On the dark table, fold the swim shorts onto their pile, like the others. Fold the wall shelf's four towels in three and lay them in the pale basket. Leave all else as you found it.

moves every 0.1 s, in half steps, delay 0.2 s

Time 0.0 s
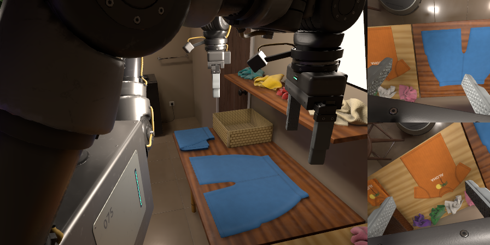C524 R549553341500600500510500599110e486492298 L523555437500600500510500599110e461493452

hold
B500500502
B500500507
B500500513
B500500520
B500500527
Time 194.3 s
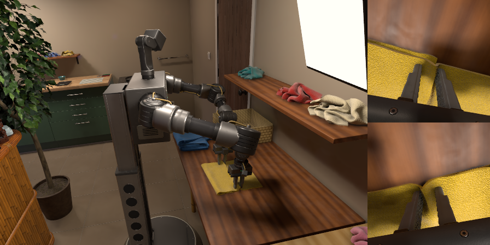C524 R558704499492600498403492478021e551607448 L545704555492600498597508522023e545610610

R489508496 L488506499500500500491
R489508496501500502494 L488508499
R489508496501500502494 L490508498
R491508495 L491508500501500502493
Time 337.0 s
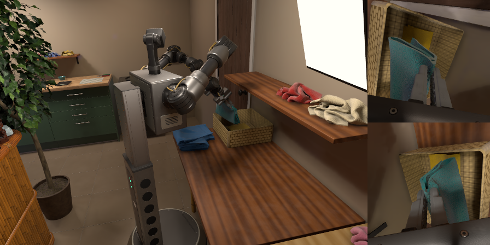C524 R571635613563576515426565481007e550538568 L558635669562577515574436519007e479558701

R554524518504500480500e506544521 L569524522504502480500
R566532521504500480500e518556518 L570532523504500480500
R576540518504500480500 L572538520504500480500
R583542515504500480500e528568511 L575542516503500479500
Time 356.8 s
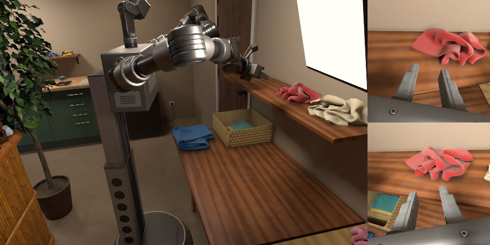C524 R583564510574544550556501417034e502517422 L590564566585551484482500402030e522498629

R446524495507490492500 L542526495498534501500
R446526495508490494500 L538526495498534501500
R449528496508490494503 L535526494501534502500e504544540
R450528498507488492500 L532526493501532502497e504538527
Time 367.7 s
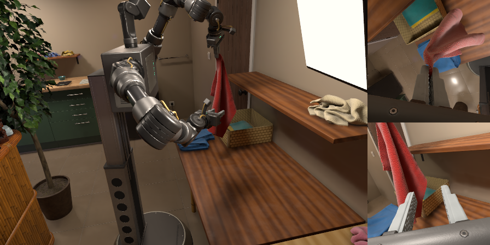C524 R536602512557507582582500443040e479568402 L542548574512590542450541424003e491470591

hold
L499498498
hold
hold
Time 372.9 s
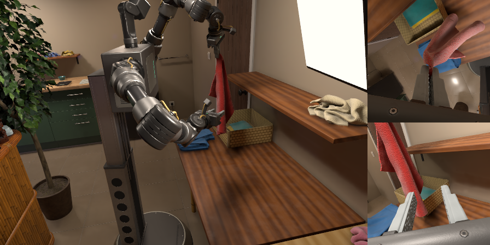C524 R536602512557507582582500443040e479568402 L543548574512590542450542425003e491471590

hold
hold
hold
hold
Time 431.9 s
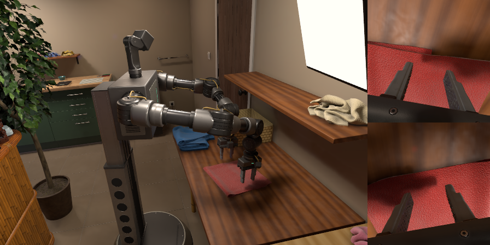C524 R569693497493600497407492465052e530597466 L551692552492600498596508527050e536598605

hold
hold
hold
R500516500 L499516498
R501530497 L501530497
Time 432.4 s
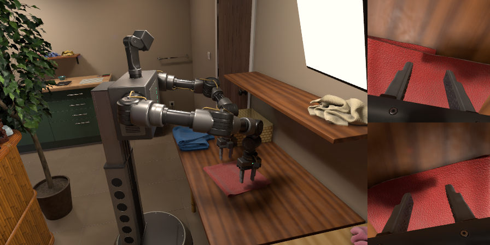C524 R568693497492600497405492469052e530597466 L550692552492600497595509531050e536598605

R501540497 L501540497
R503538496500502500500 L503540496
R500540496 L501538497
R500536496 L501536497500502500500
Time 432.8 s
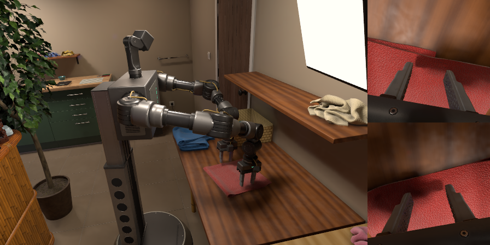C524 R568698496492600497405492469052e530600467 L551698551492600498595509531050e536601604

R499524498 L502522499
R500510500500500500497
hold
hold
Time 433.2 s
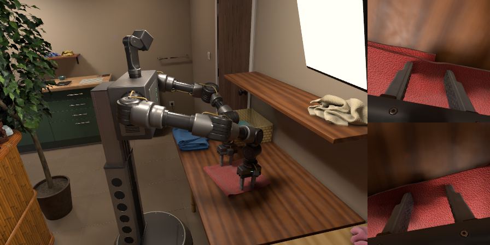C524 R568703496493600497405492470051e530604469 L551703551492600498595508530050e535605601

R497508499
hold
hold
R495508498501500502495 L499506498498500501494
R492508497501500502490 L496506497498500501490
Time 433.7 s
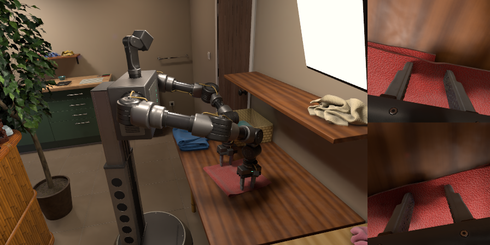C524 R569703496493600498405493470049e530604469 L551703551492600498595508530049e535605601

R490510498499500503500 L494506496
R489510496499500503490 L491508495501500502490
R489508496499500503493 L490506498501500502492
R488508495499500503490 L489506496501500502490
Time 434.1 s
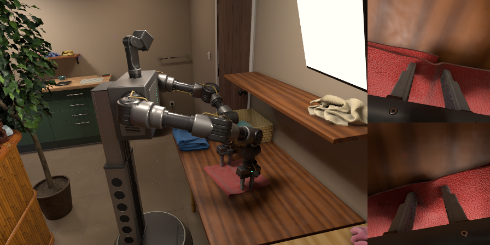C524 R568703496493600498405493470038e529604467 L550703551492600497595508530039e535606602

R490508494 L492506497501500502494
R491508495499500503492 L492506497498500501490
R490508494 L490506498498500501500
R489508496501500502494 L490508498501500502493
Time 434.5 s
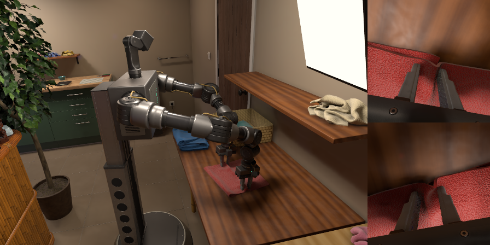C524 R566703495493600498405493470023e529604466 L549704550492600498595508530023e534606601

R488508495 L490508498501500502500
R490510494499500503492 L492506497500500500493
R490510494 L490508498
R489508496498500501495 L493508499500500500494
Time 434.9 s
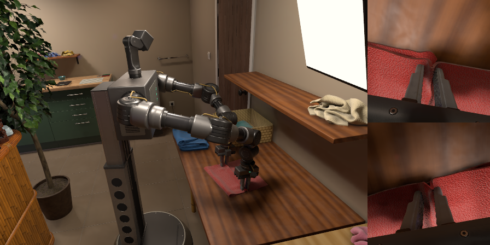C524 R565703495493600498405493470012e529604464 L547704550492600497595509530013e534606602

R488508495 L491508500501500502500
R490510494 L490508498501500502495
L492508497501500502495
hold
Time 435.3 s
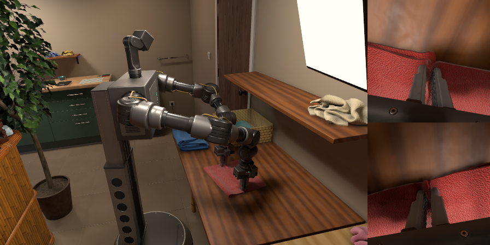C524 R564703495493600498405493470008e528604463 L546703549492600497595508530009e535606602

hold
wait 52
R496494497500500500500 L496494500501500497500
R495478498503500496500 L495478503502500495500
R497466499503500492500 L496466502504500494500e506468508
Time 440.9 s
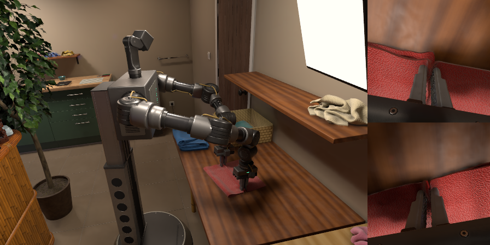C524 R563703495493600498405493470008e528604462 L546703549492600497595508530008e534606602

R498460501503500492500 L497458504504500494500
R496458502503500492500 L497458504503500492500
R497460504503500492500e497468477 L499462503503500492500
R499474503e497478486 L501476502
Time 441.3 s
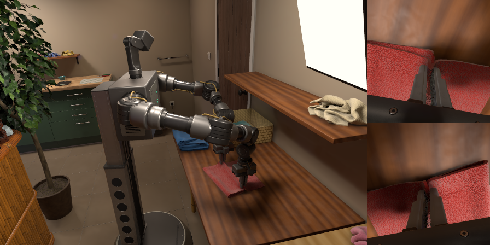C524 R563698494497600499405497470006e527600457 L545698549496600499595504530008e536602603

Re502490499
hold
L500500500
R500500500
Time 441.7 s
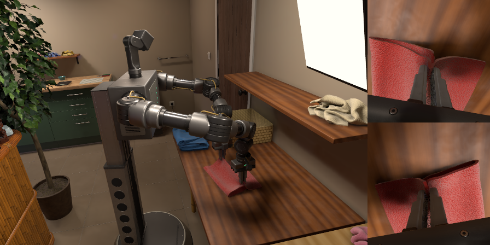C524 R562692495500600500405501470006e527596454 L545692550500600500595500530008e536598604

R499488498501502497500 L501488502501502497500
R499468498501504493500 L508468503503504492500
R500452500502506490500 L513452503503506487500e504456500
R498446501503508487500 L513446503503508487500e504442496
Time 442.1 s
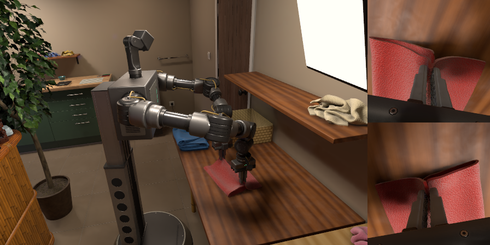C524 R563692495501600500405501470006e527596453 L545692550500600500595500530008e536597604

R498446501503508487500 L513444505504508489500e504436494
R497446499504508489500 L513444505504508489500e501442497
R500444500504508489500 L515444504503508487500
R500444500504508489500 L515446504503508487500e498452501
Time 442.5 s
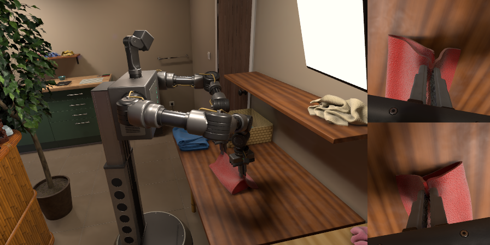C524 R562682495509600502404509475006e525590447 L548682551508600502596492525008e537587604

R500444500503506487500 L513446505504508489500e495438494
R497446499501506488500 L513446503504508489500e492432493
R500458500502506490500e494464492 L510456502504506489500
R500478500e496474497 L505476502
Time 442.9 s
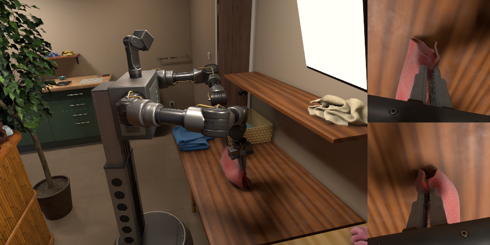C524 R562671495517599503404517480006e523584442 L551671551516599503597484520008e537576604

R500494500e498494496
Re501500502
hold
hold
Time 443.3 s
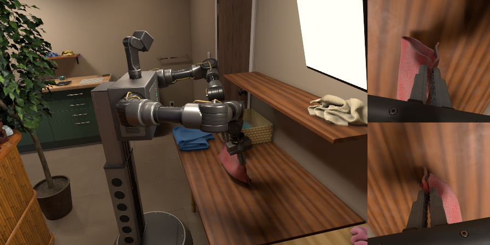C524 R562665495521598504404521483006e522579441 L552665552521598504596479517007e536570603

hold
hold
L500500500
hold
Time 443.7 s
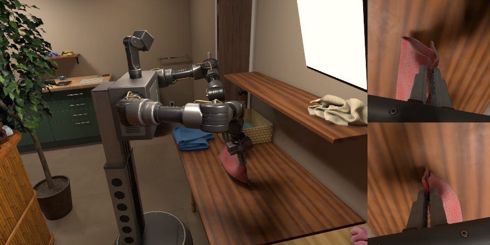C524 R562665495521598504404521483006e522579441 L552665552521598504596479517007e536570603

hold
hold
hold
hold
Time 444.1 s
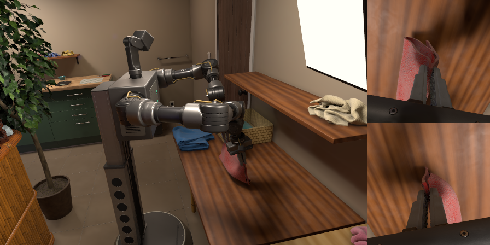C524 R562665495521598504404521483006e522579441 L552665552521598504596479517007e536570603

hold
hold
hold
hold
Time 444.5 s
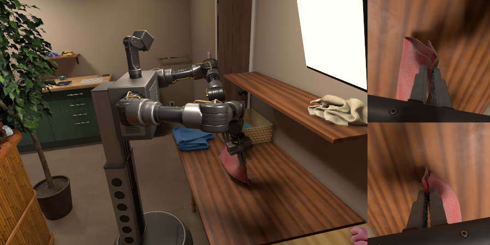C524 R562665495521598504404521483006e522579441 L552665552521598504596479517007e536570603

hold
hold
hold
hold
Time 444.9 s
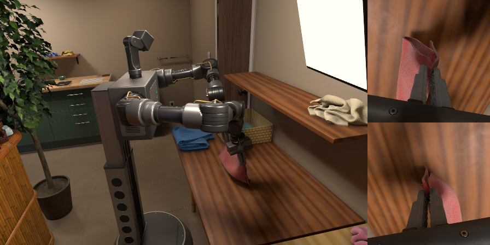C524 R562665495521598504404521483006e522579441 L552665552521598504596479517007e536570603

hold
hold
hold
R497516499499500503500 L497514499499500503500
